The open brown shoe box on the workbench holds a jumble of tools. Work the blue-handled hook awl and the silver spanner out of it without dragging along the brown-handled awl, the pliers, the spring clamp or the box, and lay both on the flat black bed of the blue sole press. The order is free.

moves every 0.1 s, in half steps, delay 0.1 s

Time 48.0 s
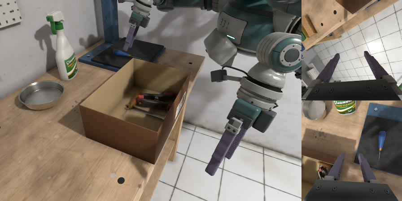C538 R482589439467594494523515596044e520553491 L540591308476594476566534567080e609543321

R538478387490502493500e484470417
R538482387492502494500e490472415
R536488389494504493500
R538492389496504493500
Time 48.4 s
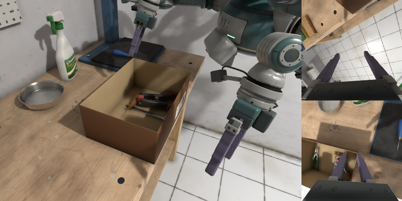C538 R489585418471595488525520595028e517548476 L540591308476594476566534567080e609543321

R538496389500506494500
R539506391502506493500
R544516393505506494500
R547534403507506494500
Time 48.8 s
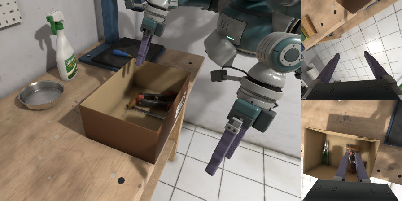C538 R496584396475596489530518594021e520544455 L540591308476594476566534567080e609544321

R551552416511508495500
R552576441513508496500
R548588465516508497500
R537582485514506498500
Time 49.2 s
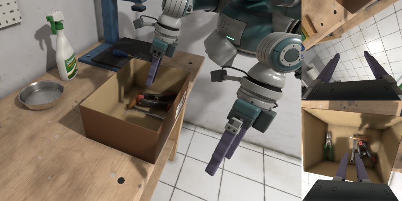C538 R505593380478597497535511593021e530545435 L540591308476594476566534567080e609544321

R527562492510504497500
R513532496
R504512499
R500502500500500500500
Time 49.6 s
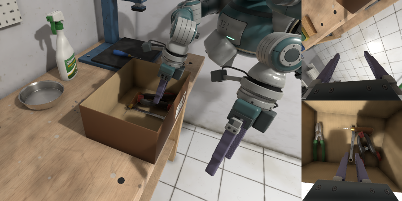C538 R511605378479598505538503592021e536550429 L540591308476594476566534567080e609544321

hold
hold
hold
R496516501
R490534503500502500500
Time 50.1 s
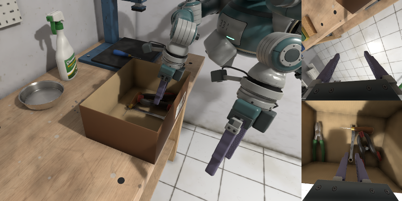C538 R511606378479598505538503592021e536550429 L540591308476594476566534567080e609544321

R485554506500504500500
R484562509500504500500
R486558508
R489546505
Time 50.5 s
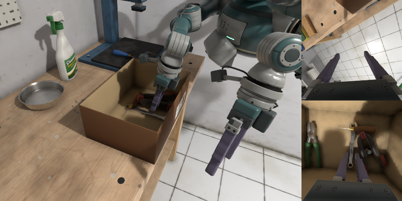C538 R508616379480598506540503591021e537554429 L540591308476594476566534567080e609544321

R492536500
R492530500
R496518501
hold
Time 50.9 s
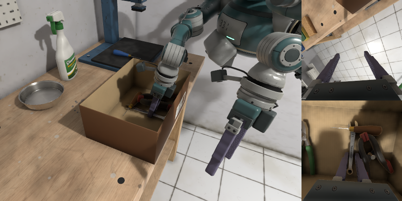C538 R507622380480598506540503591022e539557428 L540591308476594476566534567080e609544321

R500506500500502500479
hold
hold
hold
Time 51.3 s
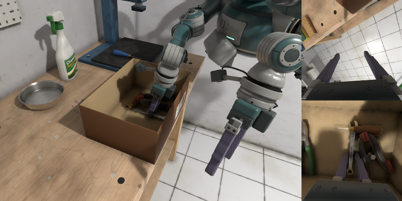C538 R507622380480598506541503591022e540557427 L540591308476594476566534567080e609544321

hold
hold
hold
hold
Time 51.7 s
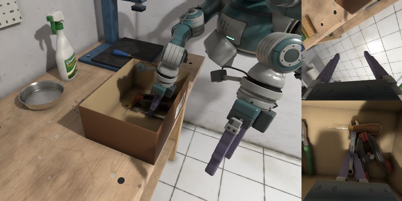C538 R507622380480598507541502591012e540557427 L540591309476594476566534567080e609544321

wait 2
R496504499
R494502500
R492502500
hold
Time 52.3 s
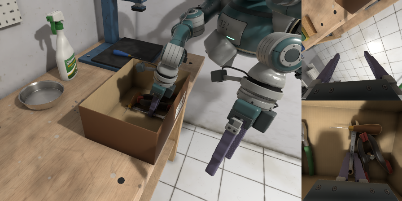C538 R507622380480598506541503591012e540557427 L540591308476594476566534567080e609544321

R494504502
hold
hold
R497502497498492501500
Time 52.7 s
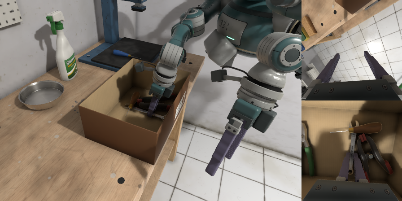C538 R506622380480598506541503591012e540557427 L540591308476594476566534567080e609544321

R496502493498482501500
R494502487496474501500
R493502483497470503500
R494500479494466502500
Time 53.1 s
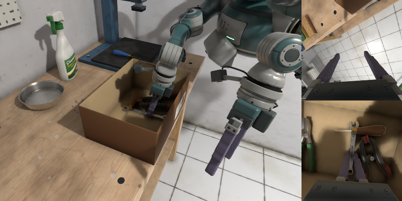C538 R505622379479598503530504595012e539557428 L540591308476594476566534567080e609544321

R496500478494466502500
R496500478494466502500
R498500480496466501500
R498500480496464499500
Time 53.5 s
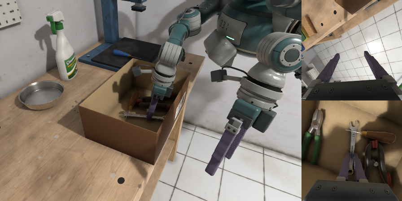C538 R504622375478597495508507599012e538558429 L540591309476594476566534567080e609544321

R498498480496466499500
R498490480496468499500
R499476484496470501500
R496440495496480501500
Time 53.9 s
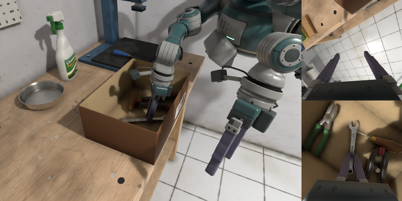C538 R504621371481597488486509599012e538557429 L540591308476594476566534567080e609544321

R494406508496492501500
R491384517494498502500
R490382522494498502500
R489386526492498502500
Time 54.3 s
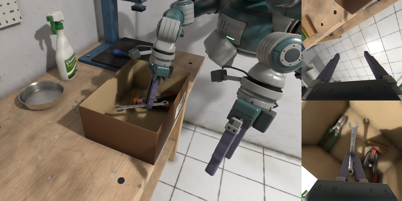C538 R503604373480597483479512597012e531551435 L540591308476594476566534567080e609544321

R489392526490500503500
R490410524492500502500
R492434517494500502500e490478515
R496464507e498494507
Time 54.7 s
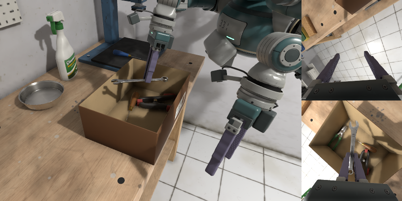C538 R501584377479595478478517596012e525542443 L540591309476594476566534567080e609544321

hold
R501498502500500500500
R500500500
hold
R497502511500502500500
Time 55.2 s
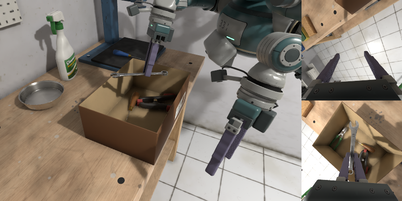C538 R501581378479595477478518596012e525541444 L540591308476594476566534567080e609544321

R491502532501504502500
R481502562501508502500
R472504589501512502500
R466504606501514502500
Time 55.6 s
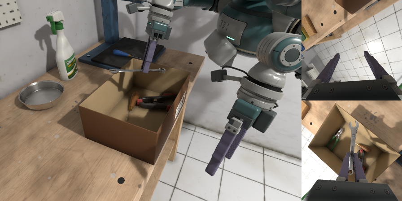C538 R499582386477595478481518597012e522542449 L540591308476594476566534567080e609544321

R464504613503516503500
R465506615503516503500
R467508614503516503500
R465512615504516501500
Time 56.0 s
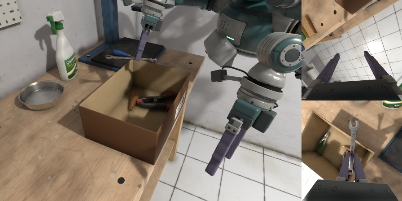C538 R492583407473594481491517598012e517545467 L540591308476594476566534567080e609544321

R465516615506518500500
R464522613506518498500
R466528612506518498500
R466536610507518496500
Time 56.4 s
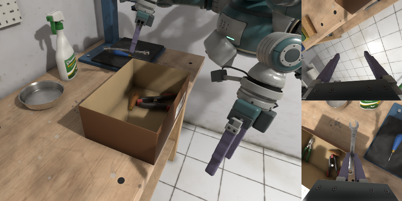C538 R486586429471595487502515599012e518548485 L540591308476594476566534567080e609544321

R468542605508518493500
R468550603510518493500
R469554601510518493500
R471564594510516493500
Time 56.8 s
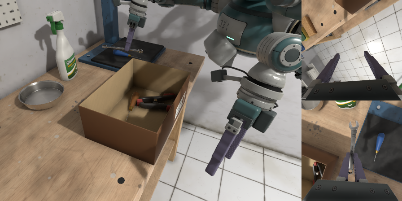C538 R480595449474597495514509599012e522551497 L540591308476594476566534567080e609544321

R476576580508514491500
R481578558507510494500
R490570530
R498554509
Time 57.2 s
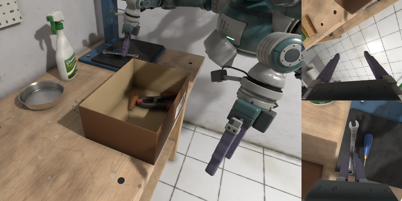C538 R475609463479598502523503597012e525555503 L540591308476594476566534567080e609544321

R502540499
R500524500500500500513
hold
R500502500
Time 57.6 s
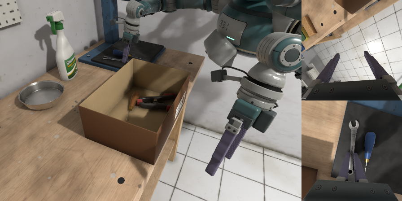C538 R475616464479598502523503597012e526558503 L540591308476594476566534567080e609544321

hold
hold
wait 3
R504484501
R508464500500500500540
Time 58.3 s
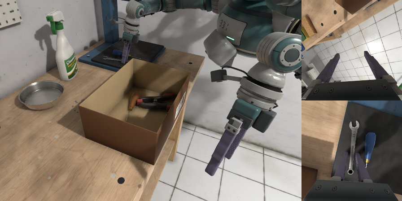C538 R475616463479598502523503597025e526558503 L540591308476594476566534567080e609544321

R510432499497500505540
R513414500496500509540
R513404502496500514540
R511406501494500516540
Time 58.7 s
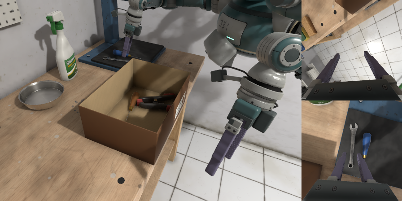C538 R477605463476597501523505597039e527554505 L540591308476594476566534567080e609544321

R507424502494498516500
R505446503495498512500
R502472501
hold
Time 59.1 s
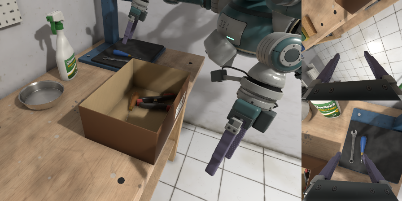C538 R479590464466594497521510597075e529550509 L540591308476594476566534567080e609544321

hold
hold
hold
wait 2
R501498496500500500460e495518491
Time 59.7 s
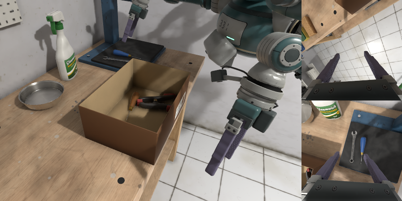C538 R479588464466594497521511597079e529549510 L540591308476594476566534567080e609544321

R504496478498500501460e488518481
R505492453496498499460e481512470
R507486423494496500500
R511482401493494498460
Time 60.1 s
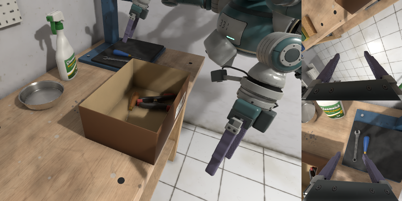C538 R480587458466594495520512597067e527552507 L540591308476594476566534567080e609544321

R515480387493494498460
R518482384493496498460e466480418
R523484387495496497460e472470419
R526486390499498498461e477464415
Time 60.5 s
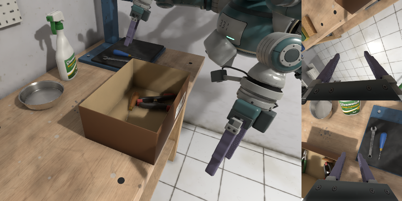C538 R482584437468594490518516597039e520550493 L540591308476594476566534567080e609544321

R533490392504498499500e485464406 Le500500500
R537496393508500500500e493466398
R539512399511500501500e501476398
R537528406513502500500
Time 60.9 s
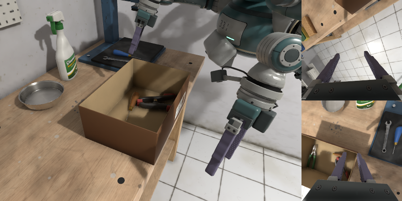C538 R489582417468595494517512598030e517544475 L540591308476594476566534567080e609544321

R531556420511502501500
R524582439511502501500
R515600460509502504500
R509602472509502504500
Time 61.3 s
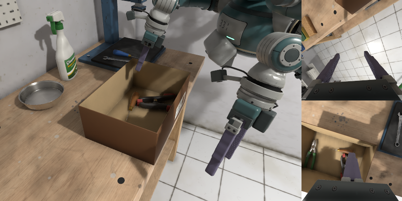C538 R494594402468595503519504598000e519545457 L540591308476594476566534567080e609544321

R506586484507502502500
R503562489
R501534496
R499514498500500500500
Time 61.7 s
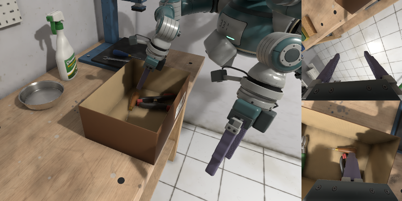C538 R495609399466594507520500598000e522553450 L540591308476594476566534567080e609544321

hold
hold
R500498500
hold
hold
R500498500
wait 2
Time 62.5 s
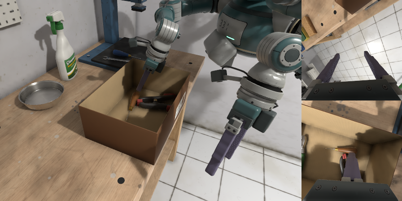C538 R495610399466594507520500598000e522553450 L540591308476594476566534567080e609544321

hold
R496518501
R492534502
R492540502
R494530502
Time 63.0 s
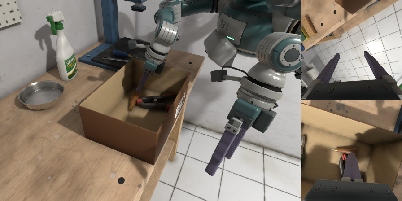C538 R494613399466594507520500598000e522555450 L540591308476594476566534567080e609544321

R492518500
R488508501
R486502502
R486500502
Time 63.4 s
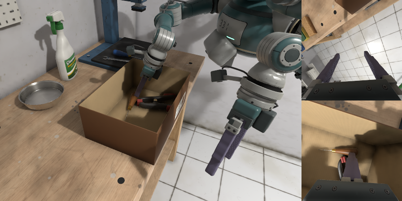C538 R492617399466594507520499598000e523557450 L540591308476594476566534567080e609544321

R487498504
R488500503
R492500502
hold
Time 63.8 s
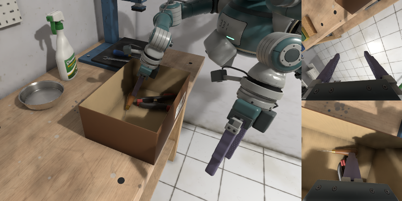C538 R490617400466594507520500598000e523556450 L540591308476594476566534567080e609544321

hold
hold
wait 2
R500502500
R500504500
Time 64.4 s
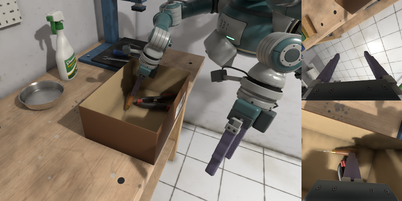C538 R490616400466594507520500598000e523556450 L540591308476594476566534567080e609544321

hold
hold
R501498502
R499492502501500502500
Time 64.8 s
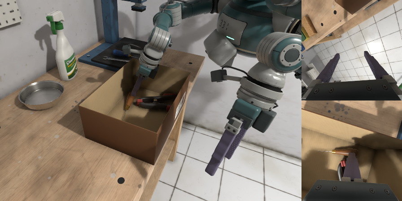C538 R490617400466594507520500598000e523556450 L540591308476594476566534567080e609544321

R496486501503496516500
R492486502505494530500
R492492502507494540500
R490496503508498541500
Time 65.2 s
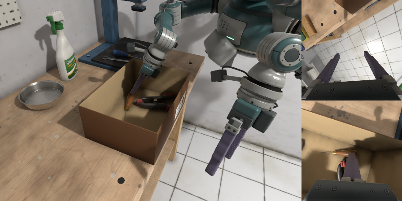C538 R489614401455589508518500598000e522556451 L540591308476594476566534567080e609544321

R494498500508498541500
R494500500507500538500
R498504499503500526500
R498508501
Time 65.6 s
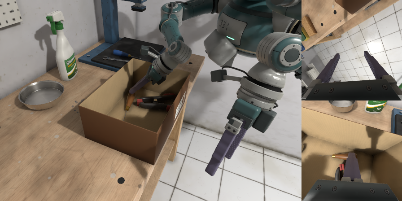C538 R487614401433573512517499599000e524557448 L540591308476594476566534567080e609544321

R500510500
R500508500
hold
hold
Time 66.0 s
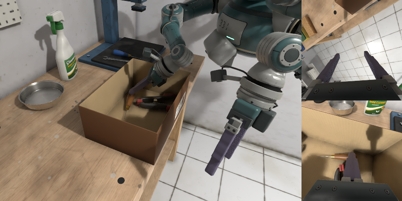C538 R487615401431571512517500599000e524559447 L540591309476594476566534567080e609544321

R496506501499502488500
R492506502496504478500
R488508503495506468500
R490508503493508462500
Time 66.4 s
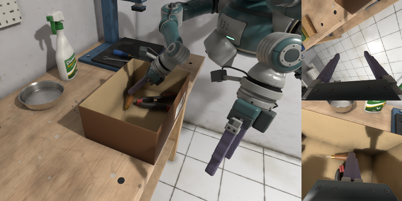C538 R486615401437577512519500598000e524558448 L540591308476594476566534567080e609544321

R492508502493508460500
R492508502490508459500
R490508503490508459500
R492510502488510460500
